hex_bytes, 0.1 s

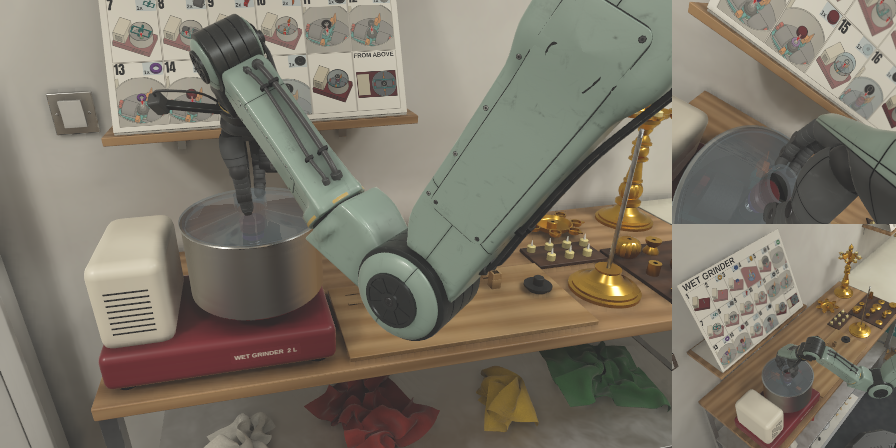R -146 296 738, 2 100 0, -1 0 100, 43, tips 19 24 149, 31 86 150, 8 86 150, -13 52 68. Base. Camera 562, -1 43 90, 100 3 0

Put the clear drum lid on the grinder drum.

800800800800800800BDA80D78081A80082680D80084081A800800800800800800
